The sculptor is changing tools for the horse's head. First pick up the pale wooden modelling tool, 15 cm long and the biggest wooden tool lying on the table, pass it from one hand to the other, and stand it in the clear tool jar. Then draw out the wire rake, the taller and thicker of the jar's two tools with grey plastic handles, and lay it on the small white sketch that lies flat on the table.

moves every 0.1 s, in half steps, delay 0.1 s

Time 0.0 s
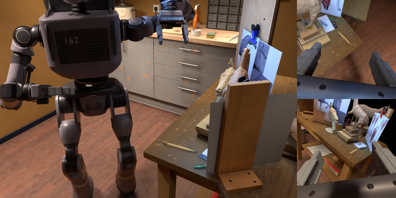C527 R425598462599507514516456412094e337629507 L522565497508573432402495483094e545551595

hold
Re480490493
Re449472482
Re433458474
Re434452471
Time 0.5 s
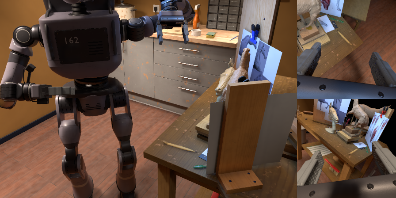C527 R425598462599507514516456412094e328624504 L522565497508573432402495483094e545551595

Re438448471
Re447446472
Re454444473
Re461444475
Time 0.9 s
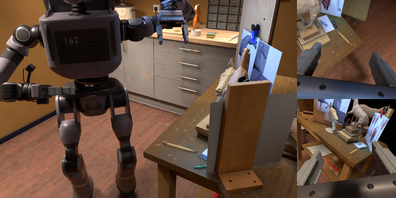C527 R425597462599507515516456412094e318616499 L523565497508573432402495483094e545551595

Re467448477
Re473450477
Re477450477
Re481452480
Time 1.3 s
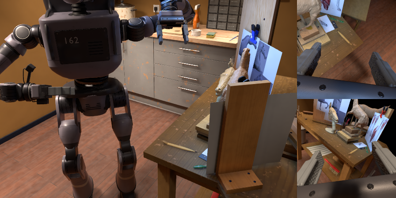C527 R425598462599507514516456412094e310601492 L523565497508573433402495483094e545551595

Re486456482
Re489456483
Re491456482
R499500498e493460483
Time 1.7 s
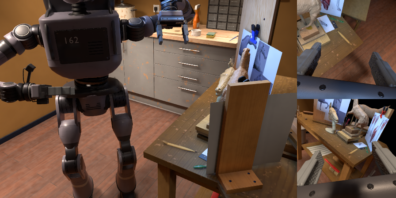C527 R425597462599507515516456412094e307591488 L522565497508573433402495483094e545551595

Re494462485
Re496458484
Re498462486
Re499464487
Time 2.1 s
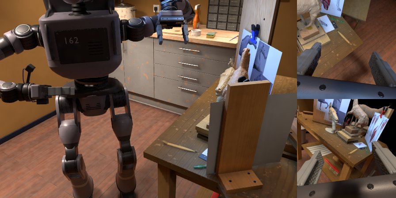C527 R425597462599507515516456412094e306583485 L523565497508573433402495483094e545551595

Re501462487
Re502466488
R504500500500502500460e507468486
R529496497503504503460e519486479
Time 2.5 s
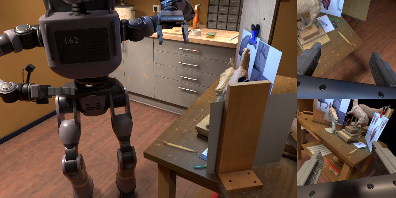C527 R425598462599507514516456411094e307575482 L522565497508573433402495483094e545551595

R560492495509508505460e538500467
R583490492513512505500
R593488490514516507464
R599486489514516507500
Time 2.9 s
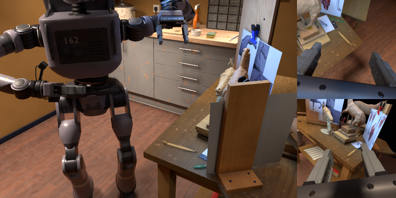C527 R441595460599510507510464407054e319575473 L522565497508573433402495483094e545551595

R602486490514516507500
R603486488516516507500
R601486488516518507500
R604486490514518507500
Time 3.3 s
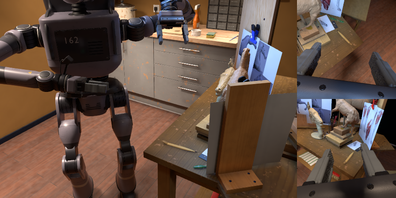C527 R464593458599515497501475403040e339573464 L522565497509573433402495483094e545551595

R604486490514516507500
R601486488516516507500e606486489
R599486489515518505500e601484497
R601486488513518505500e608472505
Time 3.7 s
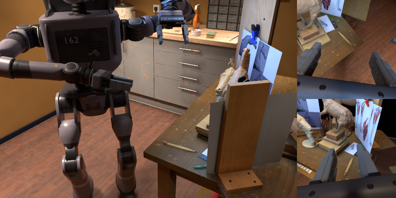C527 R486590456597521487490486402040e362569462 L522565497509573433402495482094e545551595

R601484488514516507500e607470514
R599486489516516507500
R596486491515516505500
R586488493513514505500
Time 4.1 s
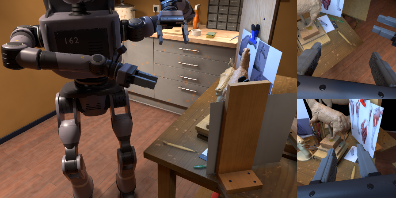C527 R508587454594528479479496402040e385562467 L523565497509573433402495482094e545551595

R569488493510512504500
R539490495
hold
hold
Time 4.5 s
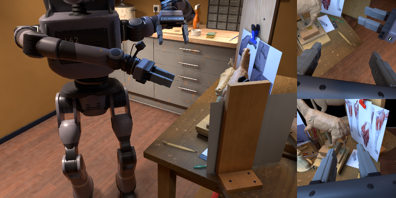C527 R517585453592531475474500403040e396556473 L523565497508573433402495483094e545551595

R500500500
hold
R502504499 L500504500
R500512500e500516500 L500514500e500512500
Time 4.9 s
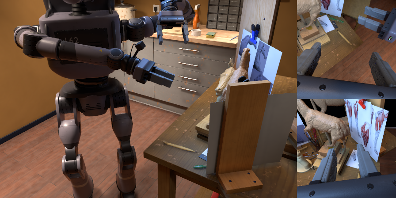C527 R517586453592531475474500403040e396557473 L523565497508573433402495483094e545551595

R500524500e500526500 L500524500e500524500
R500532500e500534500 L500532500e501534497
R500538500e500540500 L500538500e500538500
R500546500e500546500 L500546500e497540503
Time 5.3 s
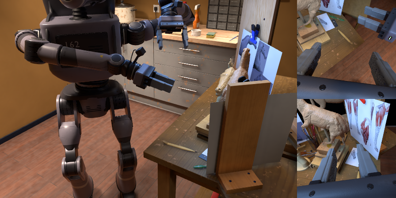C527 R517593453592531475474500403040e396564472 L522572497508573433402495483094e545558596

R499556498e500554500 L500554500e496542506
R500552500e500552500 L500552500e498544505
R500542500e500544500 L500542500e500542500
R500540500e500540500 L500540500e502542499
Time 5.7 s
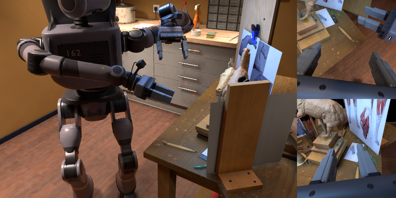C527 R517604453592531475474500403040e396575472 L522583497508573432402495483094e545567597

R500538500e500536500 L500538500e500538500
R500536500e500536500 L500536500e500538500
R500538500e500538500 L500538500e500540500
R500542500e500542500 L500542500e500542500
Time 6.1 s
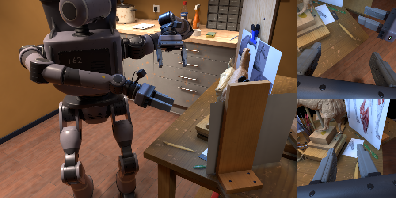C527 R517612452592531475474500403040e396584472 L522591497508573432402495483094e545576596

R500544500e500544500 L500544500e500544500
R500544500e500544500 L500544500e500544500
R500544500e500544500 L500544500e500544500
R500544500e500544500 L500544500e500544500
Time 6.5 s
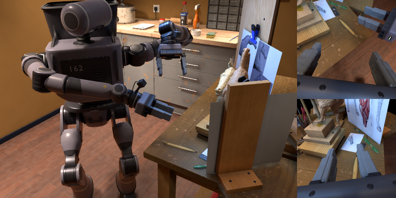C527 R517622452592531475474500403040e396594472 L522601497508573432402495483094e545586597

R500544500e500544500 L500544500e500544500
R500542500e500542500 L500542500e501544497
R500542500e500540500 L500542500e501544497
R500542500e500542500 L500542500e500542500
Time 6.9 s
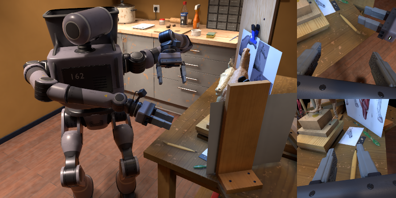C527 R517631452592531475474500403040e396603472 L522611497508573433402495483094e545595596

R501542502e500542500 L500542500e500542500
R500542500e500542500 L500542500e500542500
R500540500e500540500 L500540500e500542500
R500542500e500542500 L500542500e500544500
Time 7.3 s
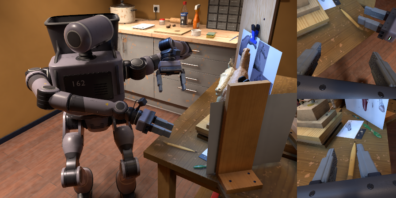C527 R517641453592531475474500403040e396612472 L522620497508573432402495483094e545604596

R500540500e500540500 L502540499e503546497
R500534500e500534500 L500532500e504542494
R500524500e500524500 L500524500e504534494
R500514500e500516500 L500516500e501520497
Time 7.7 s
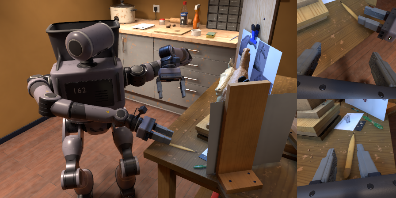C527 R517648452592531475474500403040e396619472 L522627497508573432402495483094e545613595

R500506500 Le500508500
hold
hold
hold
R500502500501502502500
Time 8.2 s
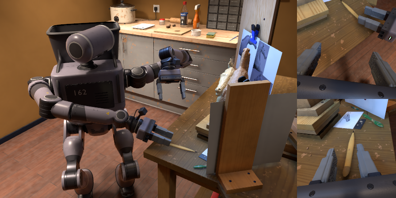C527 R517649453592531475474500403040e396620472 L522628497508573432402495483094e545614595

R503506501502504506500
R503508501503504507500
R503506501502502506500
R500504500500502504500 L500500500
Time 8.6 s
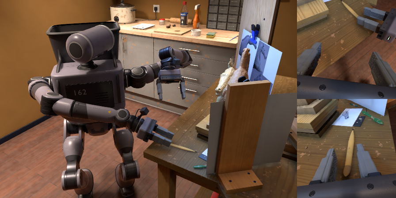C527 R518650453590535474472500404040e398617474 L522628497508573433402495483094e545614595

Re501514497
Re497530493
Re497534493
Re493536494
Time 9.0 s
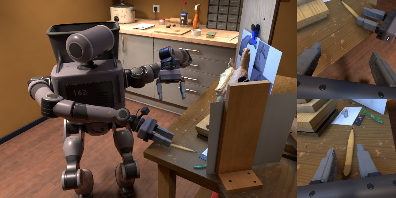C527 R518650453589536473471500404040e397622473 L523628497508573433402495483094e545614595

R501504497502502504500
R502508499502504506500
R503508501502504504500
R503512501
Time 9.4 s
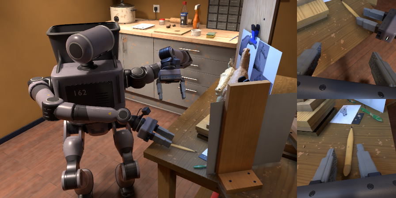C527 R518651453588538471469500405040e398624474 L523628497508573433402495483094e546615595

R503510501
R500510500
R499510498
R500500500
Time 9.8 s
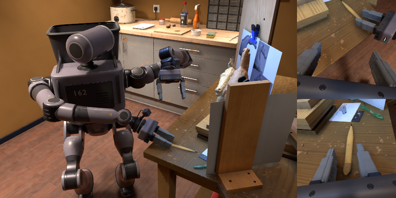C527 R518652453588538471469500405040e399625474 L522628497508573432402495483094e546615595

hold
hold
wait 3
R500500500500500500460
hold
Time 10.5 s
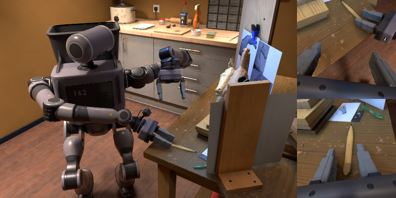C527 R518652453588539471469500405040e399625474 L523628497508573433402495483094e546615595

hold
hold
hold
hold
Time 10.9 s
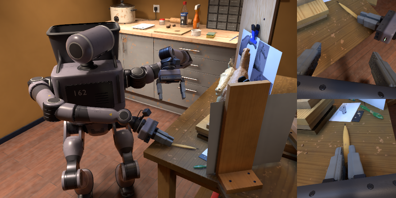C527 R518652453588539471469500405012e399625474 L522628497508573433402495483094e546615595

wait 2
L500498500
R500494500 L500494500
R500486500e500484500 L500488500e500486500
R500478500e500474500 L500480500e499474503
R500472500e500470500 L500470500e497466503
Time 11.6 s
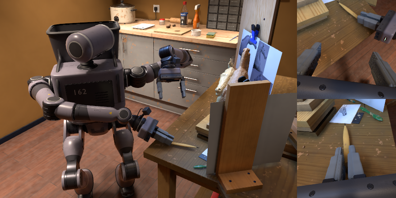C527 R518649453588538471469500405012e399621474 L522625497508573433402495483094e546612595

R500466500e500466500 L500464500e500466500
R500456500e500458500 L500458500e503462497
R500450500e500452500 L500450500e502458495
R500454500e500456500 L500454500e502460495
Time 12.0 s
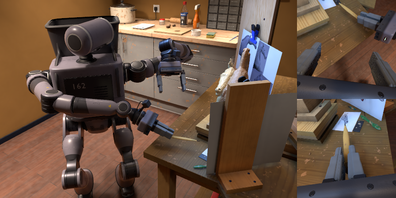C527 R518640453588539471469500405012e399612474 L523616497508573432402495483094e546604594

R500458500e500458500 L500458500e501460497
R500460500e500460500 L500460500e500458500
R500456500e500458500 L500456500e500456500
R500454500e500454500 L500452500e501456497
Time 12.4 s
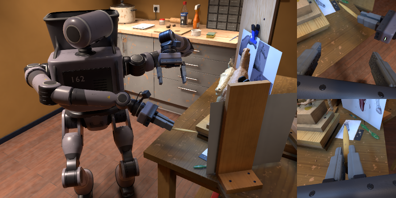C527 R518631453588538471469500405012e399603474 L522606497508573433402495483094e546595594

R500458500e500456500 L500456500e500456500
R500460500e500458500 L500460500e499456503
R500458500e500458500 L500458500e499454503
R500454500e500456500 L500454500e500454500
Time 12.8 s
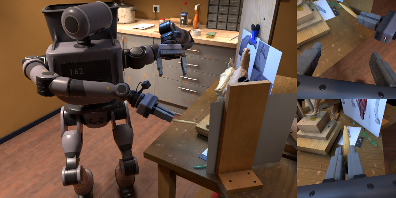C527 R518621453588539471469500405012e399593474 L523596497508573433402495483094e546585594

R500456500e500454500 L500456500e500456500
R500456500e500454500 L500456500e500456500
R500454500e500454500 L500454500e500454500
R500454500e500456500 L500454500e500454500
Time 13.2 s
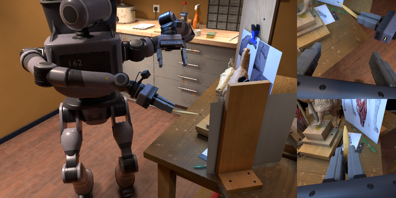C527 R518611453588539471469500405012e399583474 L522586497508573433402495483094e546575594

R500454500e500456500 L500454500e500456500
R500460500e500458500 L500460500e500458500
R500458500e500458500 L500460500e500458500
R500458500e500458500 L500458500e500456500
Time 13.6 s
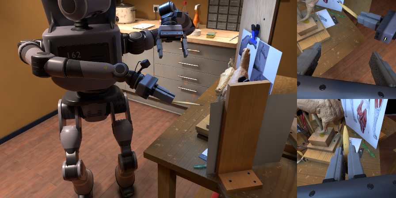C527 R518601453588539471469500405012e399574474 L523577497508573433402495483094e546566594

R500454500e500454500 L500454500e500454500
R500456500e500454500 L500454500e498454501
R500462500e500462500 L500462500e498460501
R500464500e500464500 L500464500e500464500
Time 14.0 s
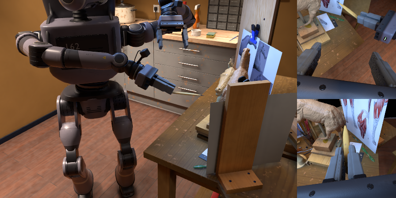C527 R518592453588539471469500405012e399564474 L522567497508573433402495483094e546556594

R500460500e500462500 L500460500e501462497
R500458500e500460500 L500460500e500460500
R500458500e500460500 L500460500e500460500
R500462500e500460500 L500462500e500460500
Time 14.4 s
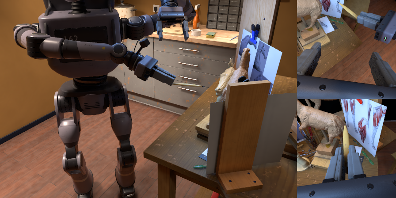C527 R518583453588539471469500405012e398556474 L523559497508573433402495483094e546548594

R500462500e500460500 L500462500e499458503
R500464500e500462500 L500462500e498456505
R500468500e500466500 L500468500e495456509
R500478500e500476500 L500478500e496468506
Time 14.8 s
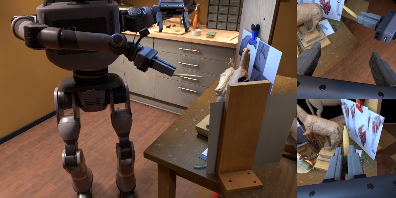C527 R518576453588539471469500405012e399548474 L523551497509573432402495482094e546538595

R500484500 L500486500e500484500
L500492500e501494497
Le500498500
hold
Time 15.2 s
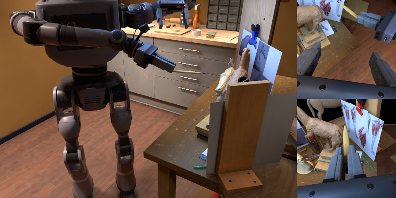C527 R518574453588539471469500405012e399546474 L522549497508573433402495483094e546536595

hold
R476508514500496494500 L497506493502502510460
R449518530501492487500 L493516488504506520460
R430524535501490482500 L489522483504508526460
R422524543500490478500 L489524483505508528460
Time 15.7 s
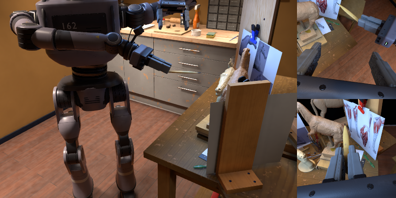C527 R513576456590534474472502404012e391551470 L522551495502575434402488485092e546536595

R416524548501490476500 L489526483507510532487
R413526547500488474500e399618507 L486526482505510533500
R415526546500488474500e404612524 L487524479505510533500
R420526546499488477500e409600536 L488524481505510533500
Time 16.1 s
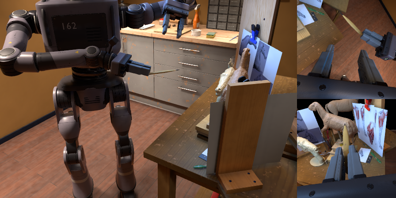C527 R493582466597516482481506402012e365579468 L519558491477575438407464491048e547538592

R429524542501490480500 L488524481507508532500
R440520533499492483500 L489524483507508532500
R465510519 L490524480505510533500
L491524482505510533500
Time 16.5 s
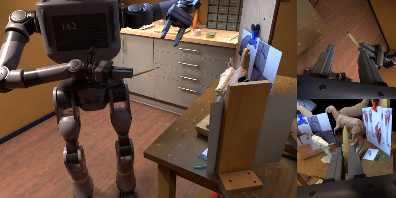C527 R478586474599503488488508401012e352592476 L516563487454569444419442495048e549540588

L491522482507510532500
L491522482507510532500
L490522480507510532500
L491522482505510533500
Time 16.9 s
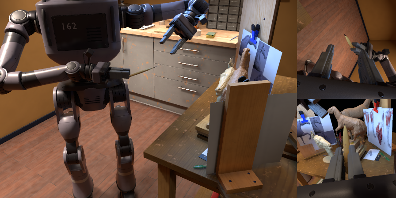C527 R478586475599503489488508401012e352592476 L514569483435558451435424497048e552544581

L491522482505508533500
L488522481507508532500
L472526475507508527500
L455530469504506520500
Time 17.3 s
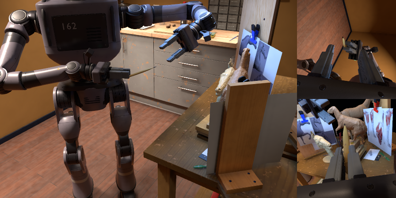C527 R478586475599503489488508401012e352592476 L511574479419542458455411497048e554548573

L444528469502504510500
L446524475
L469514487
hold
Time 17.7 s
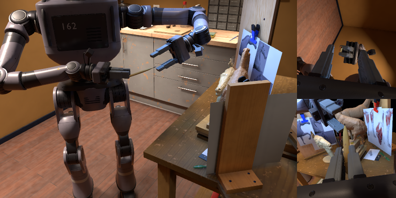C527 R478586475599503489488508401012e352592476 L500580473415537461462408497048e555552566

L500500500
hold
L499500498498500501486
L493508494
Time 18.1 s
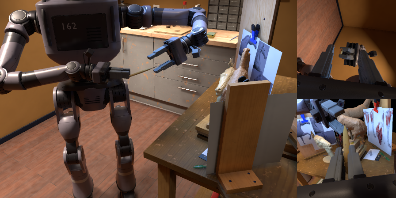C527 R478586475599503489488508401012e352592476 L499580473416537461461408497048e555552566

L485516489501500502500
L479518487
L479518487
hold
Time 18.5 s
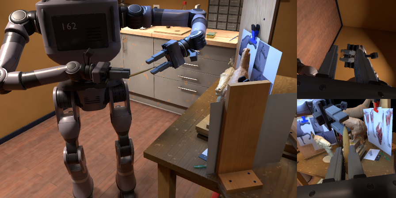C527 R478586475599503489488508401012e352592476 L496583470415536461462407497034e555554562

L497504497
L500500500
L500500500500500500466
hold
hold
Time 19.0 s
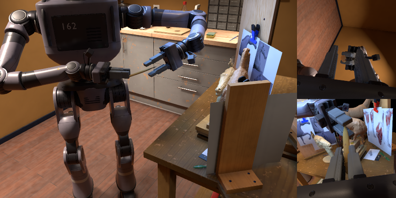C527 R478586475599503489488508401012e352592476 L495584470415536461462407497034e555555562

hold
hold
hold
hold
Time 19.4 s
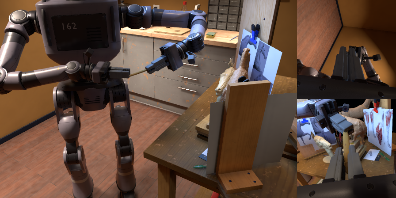C527 R478586475599502489488508401012e352592476 L495584470415536461462408497004e555555562

hold
hold
hold
L498496501
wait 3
